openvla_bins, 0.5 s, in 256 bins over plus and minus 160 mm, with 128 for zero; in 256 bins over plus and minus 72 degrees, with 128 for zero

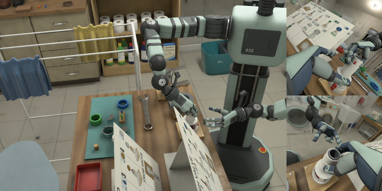R 206 68 1214, 39 51 77, 64 46 -62, 33, tips 13 14 105, 21 59 105, 5 60 105, -9 36 47. L 280 86 1199, -90 -14 41, 41 -58 70, 78, tips 13 7 104, 20 -82 107, 5 -86 105, -8 -34 56. Base. Camera 950, -6 -78 -62

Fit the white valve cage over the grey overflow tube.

129 135 135 128 128 128 56 129 128 127 128 129 128 128 128 128 128 128 128 128 128 128 128 128 128 249 128 128 128 128 128 128 128 128 128 128 128 128 128 128 128
